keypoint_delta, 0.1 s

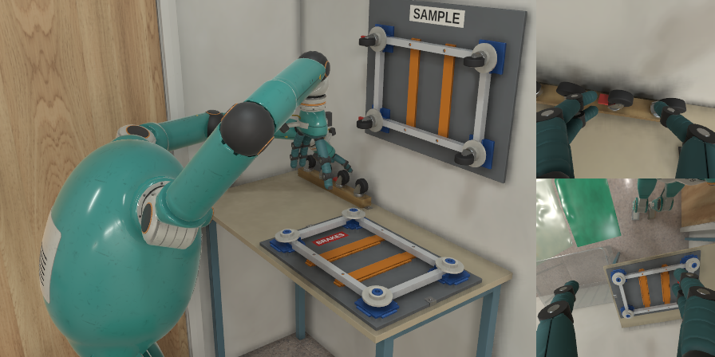R 86 500 1267, 0 100 0, -40 0 92, 126, tips 0 -75 146, 12 74 147, -12 74 147. L 229 765 1987, 55 71 43, 62 -1 -78, 78, tips 0 48 145, 12 -47 146, -12 -46 146. Base. Camera 1691, -1 38 93, 100 3 0

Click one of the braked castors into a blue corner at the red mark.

R500500500 L503507523509490487523490498t500500500i500500500m500499500 B500500500
